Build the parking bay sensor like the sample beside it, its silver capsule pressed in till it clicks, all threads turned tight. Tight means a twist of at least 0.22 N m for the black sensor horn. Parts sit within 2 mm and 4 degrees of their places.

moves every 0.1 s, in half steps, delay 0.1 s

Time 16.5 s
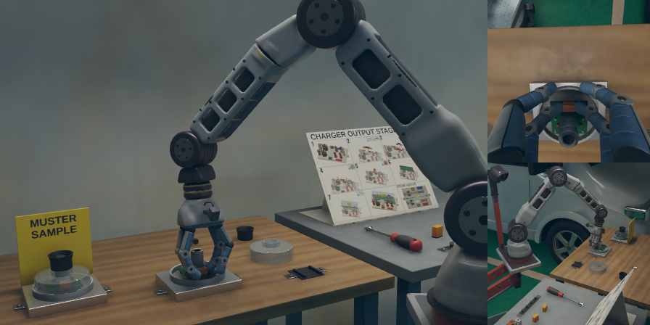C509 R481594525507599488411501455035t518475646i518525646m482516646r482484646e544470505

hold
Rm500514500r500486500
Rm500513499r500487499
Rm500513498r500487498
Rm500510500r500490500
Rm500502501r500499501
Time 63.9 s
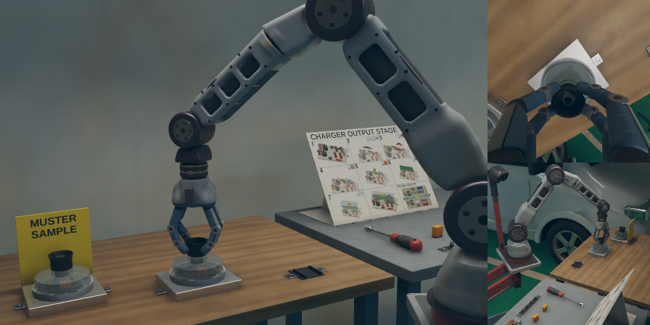C509 R477584535500600500599500483023t519480645i518519645m482520646r482479646e548467504

R500500500500418500500t500495500i500504500m500505500r500496500
R500500500500398500500t500496500r500496500
R500500500500388500500t500499500i500502500r500498500
R500500500500384500500t500499500i500503500m500502500r500499500
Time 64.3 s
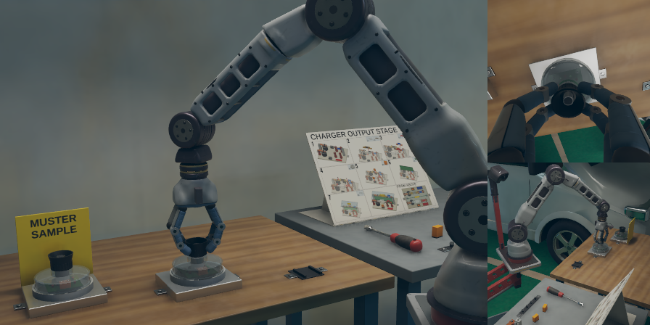C509 R476584535500600500594500535030t519476645i518522646m482524646r482476646e548467504

R500500500499384498500t499498501i500503501r500499501
R500500500499384498500i500503501m500502501
R500500500500384500500
R500500500500384500500t500499500r500499500
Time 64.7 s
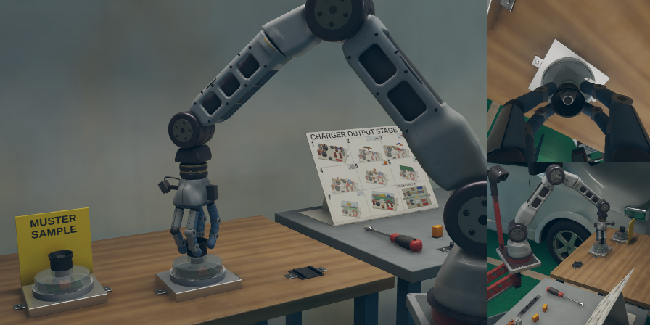C509 R476584535501600500547500588034t519475646i518525646m482526646r482474646e547467504

R500500500500384500500i500501500
R500500500499384498500
R500498500499384498500
R500500500500384500500
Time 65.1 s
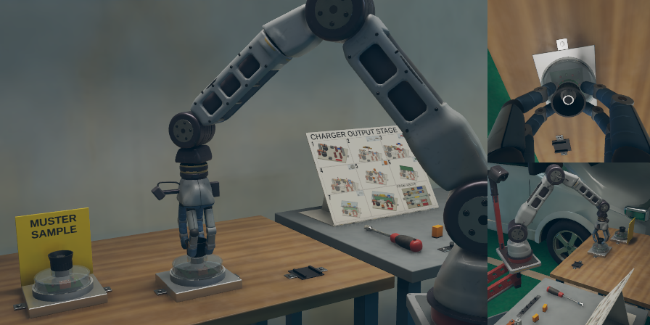C509 R476585535500600500466500594037t518473646i518526647m482527647r482473647e548467504

R500500500500384500500
R500500500499384498500
R500500500499384498500
R501500502500386500500
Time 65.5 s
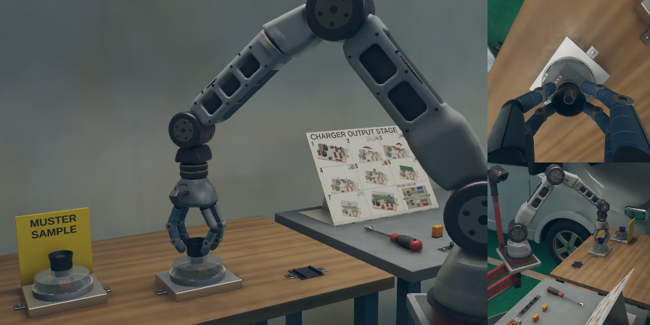C509 R476584535500600500404500529037t518473646i518527647m482527647r482473647e548467504

R500500500500386500500
R500500500499384498500
R500500500499384498500
R500500500500384500500
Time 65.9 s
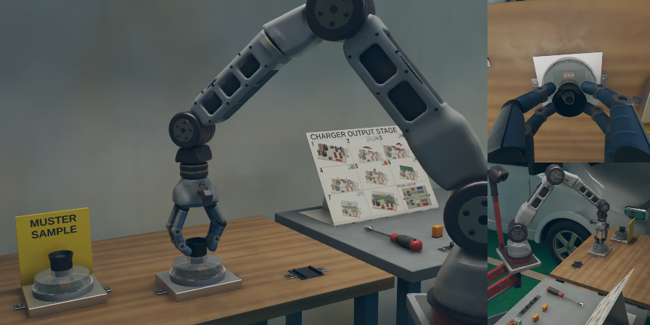C509 R477584535500600500409500459037t518473646i518527647m482527647r482473647e548467504

R500500500500384500500
R500500500500384500500
R500500500499384498500
R500500500499384498500
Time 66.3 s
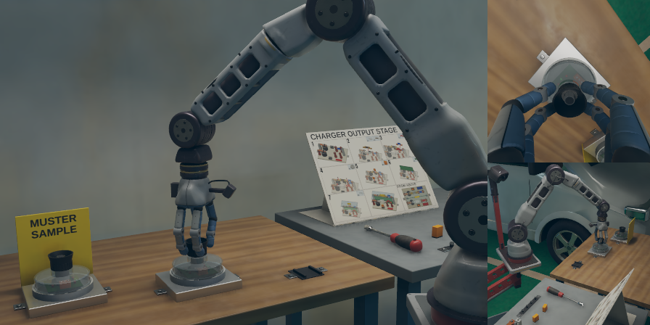C509 R477584535500600500479500402037t518473646i518527647m482527647r482473647e548467504

R500500500500384500500
R500500500500388500500
R500500500500406500500
R500500500500428500500
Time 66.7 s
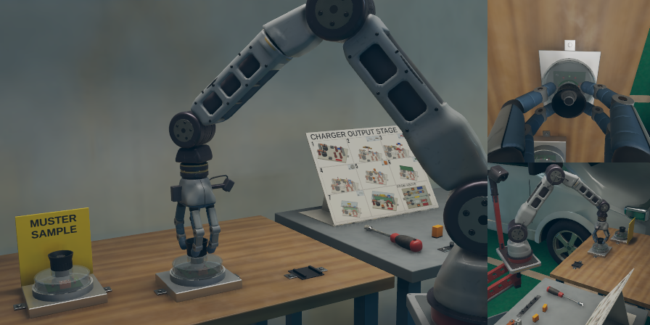C509 R477584535500600500558500418037t518473646i518527647m482527647r482473647e548467504

R500500500500460500500
hold
R500500500500498500500
hold
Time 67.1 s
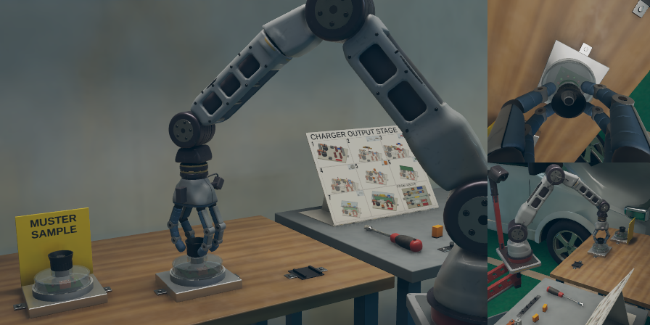C509 R476584535500600500581500442037t518473646i518527647m482527647r482473647e548467504

hold
R500500500500502500500t500501500i500498500m500498500r500502500
Rt500504500i500495500m500494500r500505500
R500500500500502500500t500508500i500492500m500491500r500509500
R500500500500508500500i500495500m500495500r500505500
